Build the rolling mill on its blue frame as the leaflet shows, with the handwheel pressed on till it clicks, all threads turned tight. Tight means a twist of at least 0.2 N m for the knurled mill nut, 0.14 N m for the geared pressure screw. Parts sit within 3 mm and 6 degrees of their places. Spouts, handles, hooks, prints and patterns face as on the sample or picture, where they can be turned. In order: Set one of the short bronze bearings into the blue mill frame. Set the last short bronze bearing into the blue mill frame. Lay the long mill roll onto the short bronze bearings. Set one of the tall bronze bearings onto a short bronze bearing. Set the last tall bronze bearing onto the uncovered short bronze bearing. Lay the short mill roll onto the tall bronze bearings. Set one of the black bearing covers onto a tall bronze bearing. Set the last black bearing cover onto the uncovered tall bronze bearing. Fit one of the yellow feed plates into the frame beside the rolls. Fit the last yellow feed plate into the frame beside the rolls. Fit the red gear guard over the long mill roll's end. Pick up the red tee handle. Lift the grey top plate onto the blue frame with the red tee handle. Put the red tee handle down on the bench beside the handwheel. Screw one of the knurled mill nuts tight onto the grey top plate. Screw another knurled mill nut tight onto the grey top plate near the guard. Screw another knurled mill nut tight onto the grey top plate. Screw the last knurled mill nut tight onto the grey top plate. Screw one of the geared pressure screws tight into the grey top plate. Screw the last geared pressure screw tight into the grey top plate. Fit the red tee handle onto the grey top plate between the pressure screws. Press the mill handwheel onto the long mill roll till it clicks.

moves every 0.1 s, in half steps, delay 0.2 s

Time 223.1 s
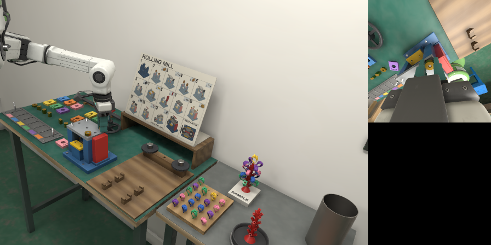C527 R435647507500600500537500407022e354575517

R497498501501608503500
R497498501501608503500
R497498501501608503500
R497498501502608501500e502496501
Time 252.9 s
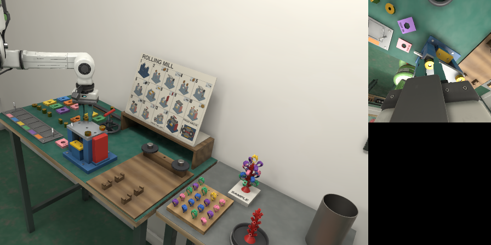C527 R414646523500600500600500497022e334585505

R502500501500614500500
R502500501500614500500
R502500501501612498500e503468511
R502500501501612498500
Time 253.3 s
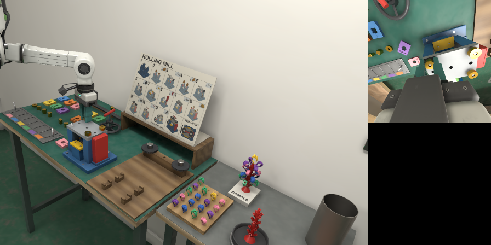C527 R414646523500600500564500424022e334578508

R500500500500614500500
R502500501500614500500e504470509
R502500501500614500500
R502500501500614500500
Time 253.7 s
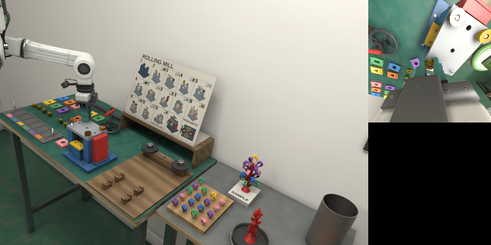C527 R414647523500600500476500403022e335570511

R500500500500612500500e497506498
R500500500500612500500
R500500500500614500500
R500500500500614500500e501506498
